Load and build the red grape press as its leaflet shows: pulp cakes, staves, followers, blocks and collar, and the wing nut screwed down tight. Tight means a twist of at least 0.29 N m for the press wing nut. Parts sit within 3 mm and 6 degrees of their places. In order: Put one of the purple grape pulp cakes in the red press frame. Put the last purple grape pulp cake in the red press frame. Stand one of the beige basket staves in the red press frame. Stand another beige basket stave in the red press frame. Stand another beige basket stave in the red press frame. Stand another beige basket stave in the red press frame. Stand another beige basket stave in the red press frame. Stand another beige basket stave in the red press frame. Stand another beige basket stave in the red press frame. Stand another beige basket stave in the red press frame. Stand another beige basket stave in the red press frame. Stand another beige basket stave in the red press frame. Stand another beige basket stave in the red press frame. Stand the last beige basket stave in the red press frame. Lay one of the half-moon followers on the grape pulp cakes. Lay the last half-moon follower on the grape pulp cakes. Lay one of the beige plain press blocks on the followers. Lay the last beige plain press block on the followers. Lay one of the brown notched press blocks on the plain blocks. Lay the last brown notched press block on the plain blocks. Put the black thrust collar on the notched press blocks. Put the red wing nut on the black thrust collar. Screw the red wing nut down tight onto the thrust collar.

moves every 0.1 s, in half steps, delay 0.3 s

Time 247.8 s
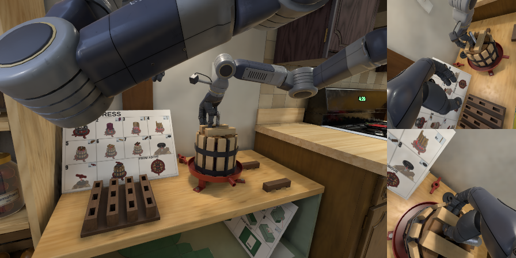C514 R516538430508599489463513592026t515528624i524569625m507569626r490543556l478542551e600494422 L473494378500600500462500408033t515477625i523430625m506429626r490460566l478460559e464498302

R502448499t500498500l500499503
R502422499r500500503l500500502e489460512
R504406499t500502500r500500502e487450513
R514398504r500500502l500500502e493450514
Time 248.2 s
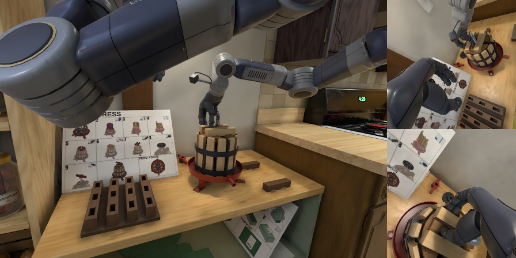C514 R516534430508599490463513592039t515519624i524573625m507573625r490541561l478540555e599492423 L473494378500600500462500408033t515477625i523430625m506429626r490460566l478460559e464498302

R529402510501500502500e508456516
R555424522504500502500r500500502l500500502e536472522
R579450533504500502500e564490525
R593474540503500503500l501500501e582510521
